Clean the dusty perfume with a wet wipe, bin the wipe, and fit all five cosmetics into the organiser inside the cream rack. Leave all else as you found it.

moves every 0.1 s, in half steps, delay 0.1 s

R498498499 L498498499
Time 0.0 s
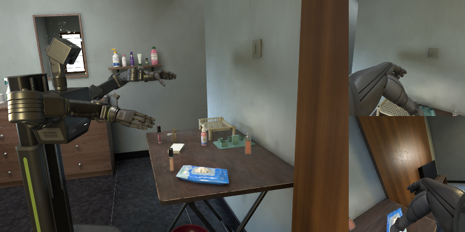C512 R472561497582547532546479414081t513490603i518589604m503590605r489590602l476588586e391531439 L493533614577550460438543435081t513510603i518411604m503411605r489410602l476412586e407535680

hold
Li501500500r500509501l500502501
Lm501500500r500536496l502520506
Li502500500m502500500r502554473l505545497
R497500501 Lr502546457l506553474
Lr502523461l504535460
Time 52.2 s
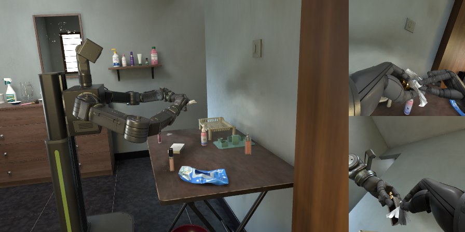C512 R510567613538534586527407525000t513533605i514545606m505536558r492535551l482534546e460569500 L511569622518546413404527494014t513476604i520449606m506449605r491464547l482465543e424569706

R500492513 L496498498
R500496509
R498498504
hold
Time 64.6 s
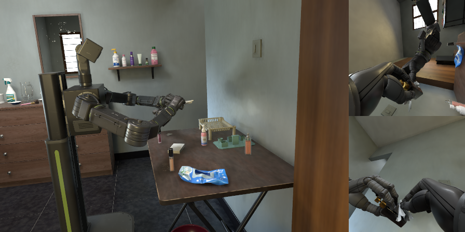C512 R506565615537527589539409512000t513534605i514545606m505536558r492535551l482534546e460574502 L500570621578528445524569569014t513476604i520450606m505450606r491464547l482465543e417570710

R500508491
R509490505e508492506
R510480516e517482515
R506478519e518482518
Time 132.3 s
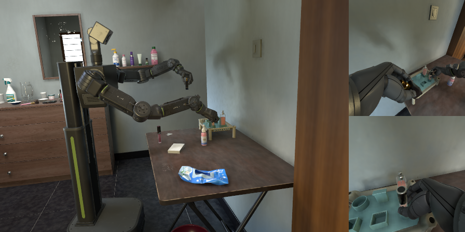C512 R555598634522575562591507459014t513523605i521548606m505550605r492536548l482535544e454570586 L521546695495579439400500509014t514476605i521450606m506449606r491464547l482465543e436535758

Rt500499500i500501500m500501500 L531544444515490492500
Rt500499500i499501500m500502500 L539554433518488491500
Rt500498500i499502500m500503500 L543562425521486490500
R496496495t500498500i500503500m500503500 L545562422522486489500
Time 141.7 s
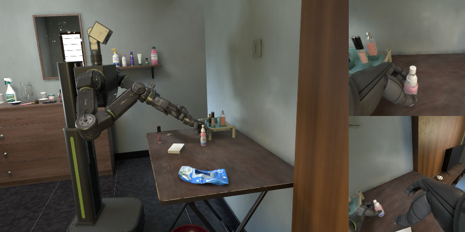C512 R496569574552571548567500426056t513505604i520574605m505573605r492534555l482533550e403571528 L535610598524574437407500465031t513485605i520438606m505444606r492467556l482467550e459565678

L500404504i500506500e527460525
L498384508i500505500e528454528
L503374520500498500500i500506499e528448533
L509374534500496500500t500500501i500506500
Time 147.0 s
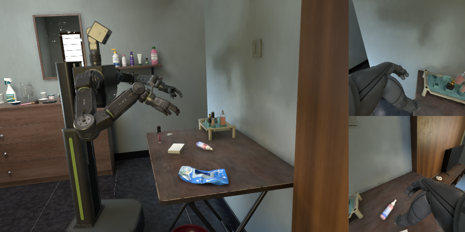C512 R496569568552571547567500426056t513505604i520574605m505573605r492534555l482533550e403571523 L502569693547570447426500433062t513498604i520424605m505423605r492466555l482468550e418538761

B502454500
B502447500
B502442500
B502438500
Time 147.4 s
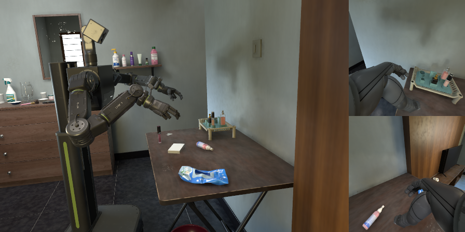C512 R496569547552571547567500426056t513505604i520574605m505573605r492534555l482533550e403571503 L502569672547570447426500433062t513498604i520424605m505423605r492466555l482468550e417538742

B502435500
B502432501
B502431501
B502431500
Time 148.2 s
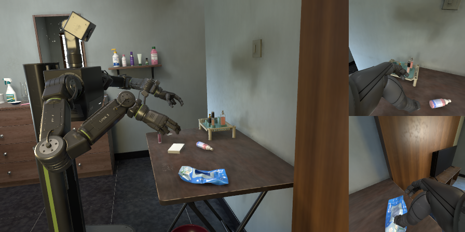C512 R495569489552571548568500426056t513505604i520574605m505573605r492534555l482533550e403571446 L501569614548571448426500433062t513498604i520424605m505423605r492466555l482468550e417538685

B502451500
B501458500
B501465500
B501473500
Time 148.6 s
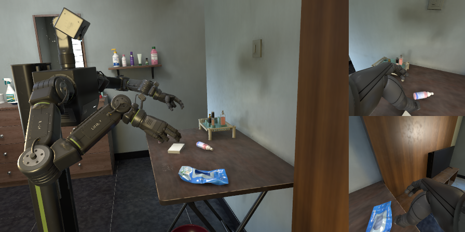C512 R495569468552571548568500426056t513505604i520574605m505573605r492534555l482533550e402571424 L501569593548571448426500433062t513498604i520424605m505423605r492466555l482468550e416538663

B501482500
B500492500
B501496500
B503491500
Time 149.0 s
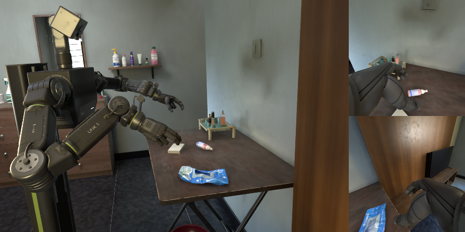C512 R495569461552571548568500426056t513505604i520574605m505573605r492534555l482533550e403571416 L501569587548571448426500433062t513498604i520424605m505423605r492466555l482468550e416538655

B506482501
B509473500
B511464500
B513456500
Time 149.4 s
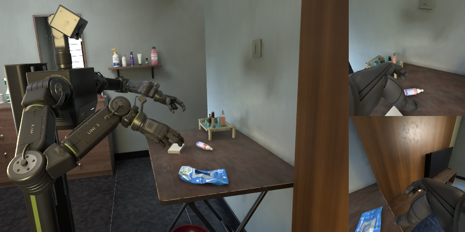C512 R498569453552571547568500426056t513505604i520574605m505573605r492534555l482533550e404571409 L503569579548570447426500433062t513498604i520424605m505423605r492466555l482468550e419539647

B515450500
B517445500
B519441500
B520438499
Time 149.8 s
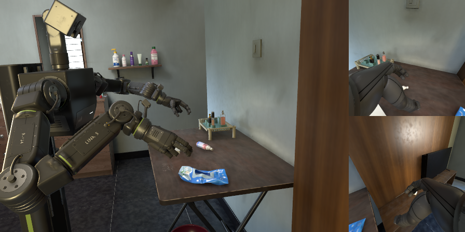C512 R504569431552571548568500426056t513505604i520574605m505573605r492534555l482533550e410571387 L509569556548570447426500433062t513498604i520424605m505423605r492466555l482468550e424538626

B521435499
B521434500
B521434500
B520436500
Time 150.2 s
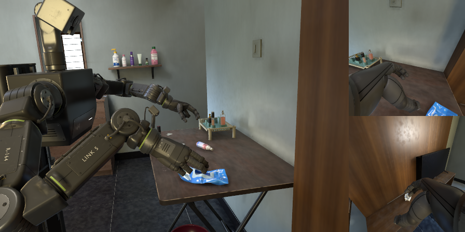C512 R512569401552571548568500426056t513505604i520574605m505573605r492534555l482533550e418571359 L517569527548571447426500433062t513498604i520424605m505423605r492466555l482468550e432538598

B519439500
B518443500
B517447499
B515453499
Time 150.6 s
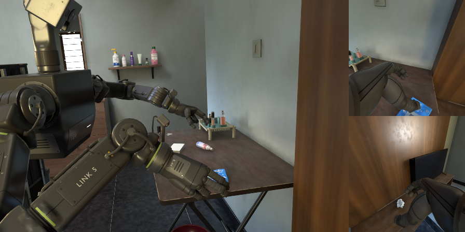C512 R519569375552571548568500426056t513505604i520574605m505573605r492534555l482533550e425571332 L524569500548571448426500433062t513498604i520424605m505423605r492466555l482468550e439538571

B512461500
B509469500
B507477500
B505485500
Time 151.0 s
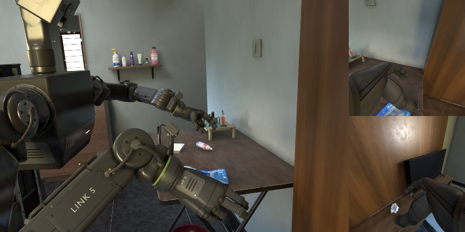C512 R523569358552571548567500426056t513505604i520574605m505573605r492534555l482533550e429571314 L529569483547571448426500433062t513498604i520424605m505423605r492466555l482468550e444538553

hold
hold
hold
hold
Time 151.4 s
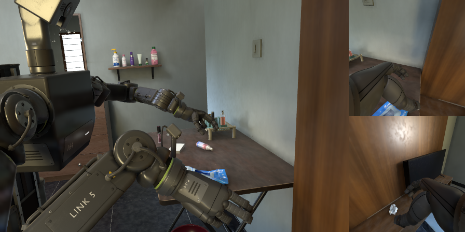C512 R523569356552571548568500426056t513505604i520574605m505573605r492534555l482533550e431571310 L529569481547571447426500433062t513498604i520424605m505423605r492466555l482468550e445538549

hold
hold
L510506525508500506500
L521514556518502514500
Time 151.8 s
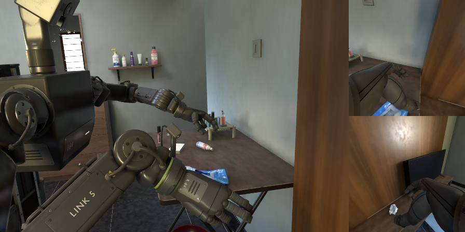C512 R523569356552571548567500426056t513505604i520574605m505573605r492534555l482533550e431571310 L530569482547571448426500433062t513498604i520424605m505423605r492466555l482468550e445538549

L535522585527502521500
L543526599534504526500
L546528607537504528500
L547528610537504528500
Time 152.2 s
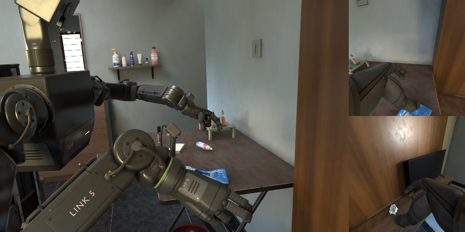C512 R523569356552571548567500426056t513505604i520574605m505573605r492534555l482533550e431571310 L536574497536584460424501435062t513498604i520424605m505423605r492466555l482468550e445537549

L545530609537502528500
L543530608537502528500
L536532604537502528500
L529532601539504529500
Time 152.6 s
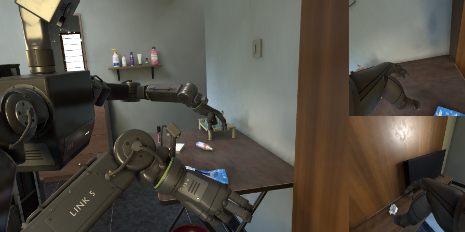C512 R523569356552571548567500426056t513505604i520574605m505573605r492534555l482533550e431571310 L544580517519596479422502437062t513498604i520424605m505423605r492466555l482468550e449538548

L520532596539504529500
L515532593540502527500e533504483
L505534590540502527500
L500534588540502527500
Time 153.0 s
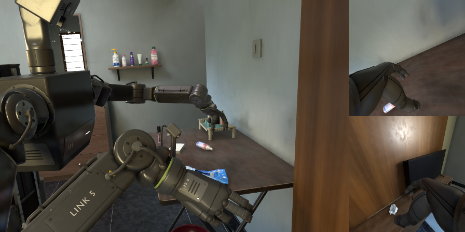C512 R523569356552571547567500426056t513505604i520574605m505573605r492534555l482533550e431571310 L547586535501600502421502439062t513498604i520424605m505423605r492466555l482468550e455540545

L494534587539504529500
L491534583537504528500
L487534581538504526500
L485538582540504527500
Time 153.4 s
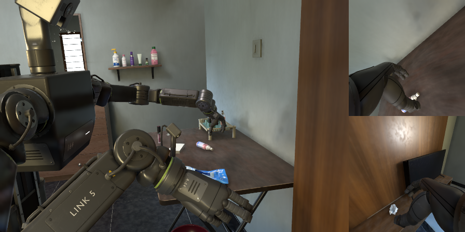C512 R523569356552571547567500426056t513505604i520574605m505573605r492534555l482533550e431571310 L546593552483596524419501442062t513498604i520424605m505423605r492466555l482468550e459541542

L480546587538504526500
L476556586535502525500
L473560574527502518500
L473558556517502511500
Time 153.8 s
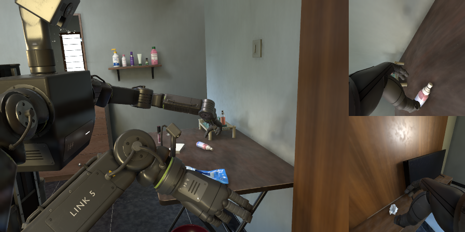C512 R523569356552571548567500426056t513505604i520574605m505573605r492534555l482533550e431571310 L542601568469584544418500443062t513498604i520424605m505423605r492466555l482468550e462544540

L481538533
hold
L496504503
hold
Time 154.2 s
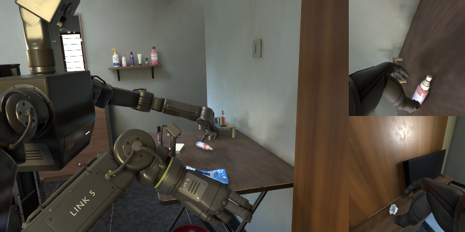C512 R523569356552571547567500426056t513505604i520574605m505573605r492534555l482533550e431571310 L539608574467581549417500444062t513498604i520424605m505423605r492466555l482468550e462547539

hold
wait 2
L497496496
hold
hold
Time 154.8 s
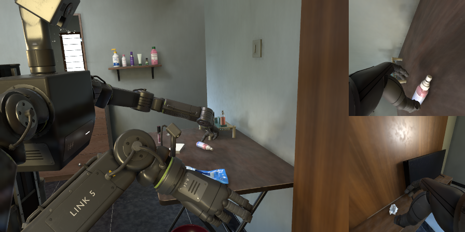C512 R523569356552571548567500426056t513505604i520574605m505573605r492534555l482533550e431571310 L539608574467581549417500444062t513498604i520424605m505423605r492466555l482468550e462547539

hold
L492514507t500496500i500503500m500503500
L486530513t500494500i500505500m500505500
L481542519m500505500
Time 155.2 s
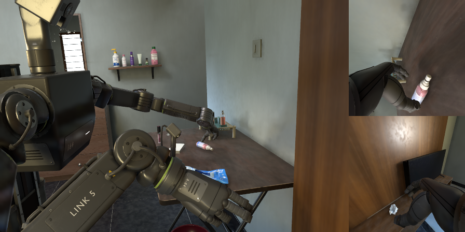C512 R523569356552571548567500426056t513505604i520574605m505573605r492534555l482533550e431571310 L539609574467581549417500444059t513496604i520425605m505424605r492466555l482468550e462547539

L480544521t500495500i500505500m500505500
L480542521t500495500i500505500m500505500
L483540520i500505500m500505500
L489526512t500496500i500505500m500505500
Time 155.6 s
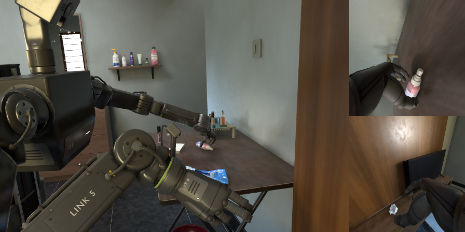C512 R523569356552571548567500426056t513505604i520574605m505573605r492534555l482533550e431571310 L536617578467581549417500444046t513490604i520431605m505431605r492466555l482468550e461550538

L493512505t500496500i500505500m500505500
Lt500496500i500505500m500505500
Lt500496500i500505500m500505500
Lt500496500i500505500m500505500
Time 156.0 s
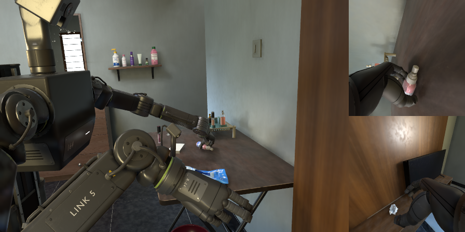C512 R523569356552571547567500426056t513505604i520574605m505573605r492534555l482533550e431571310 L535620579467581549417500444036t513486604i520437605m505436605r492466555l482468550e461552538

Lt500496500i500505500m500505500
Lt500496500i500505500m500505500
Lt500496500i500505500m500505500
Lt500499500i500501500m500501500
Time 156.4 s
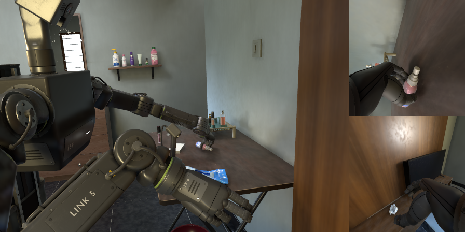C512 R523569356552571548567500426056t513505604i520574605m505573605r492534555l482533550e431571310 L535620579467581549417500444028t513483605i520442606m505441605r492466555l482468550e461552538

Lt500494499i500502499m500502499r500500499l500499499
Lt500491498i500502499r500500498l501500498
L498492499t500490498i500504499m500504499
L498470499i499505499r500500498l501500498
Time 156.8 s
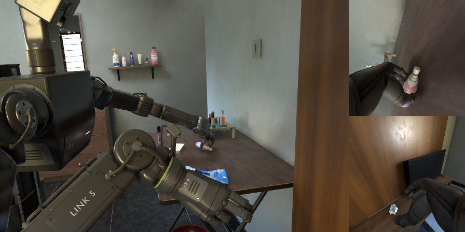C512 R523569356552571548567500426056t513505604i520574605m505573605r492534555l482533550e431571310 L535620579467581549417500444027t513481604i520442605m505441605r492466554l482467548e461552538

L498440499t501492499m500505499r500500498l500500498e488466519
L498408499m500505498r500500498
L498386499r500500498l500500498
L498374499
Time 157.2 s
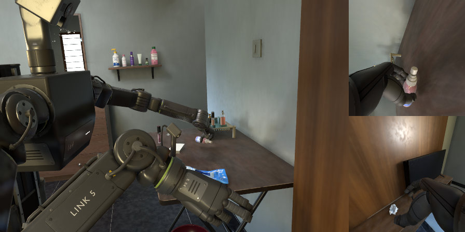C512 R523569356552571547567500426056t513505604i520574605m505573605r492534555l482533550e431571310 L535609579467581549417500444027t513482605i520443605m505442605r492466552l482467546e459547541

L496372498m500504499r500500498l500499499
L496386498
L496406498
L498440499r500499499l500499499
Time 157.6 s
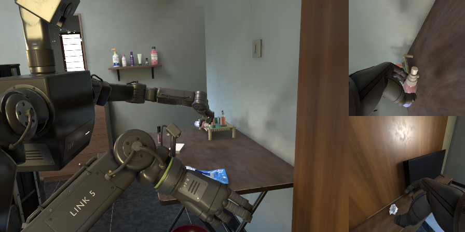C512 R523569356552571547567500426056t513505604i520574605m505573605r492534555l482533550e431571310 L535588579468581549417500444027t513482605i520443605m505442605r492466550l482467545e455539545

hold
hold
hold
hold
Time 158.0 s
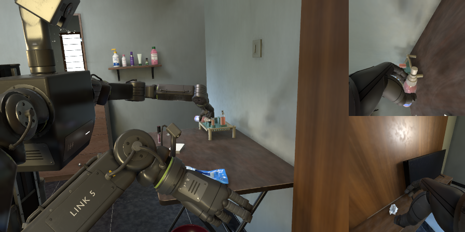C512 R523569356552571547567500426056t513505604i520574605m505573605r492534555l482533550e431571310 L535582579467581549417500444027t513482605i520443605m505442605r492465549l482466544e454537545

B500502500
B499508500
B498517500
B497526500
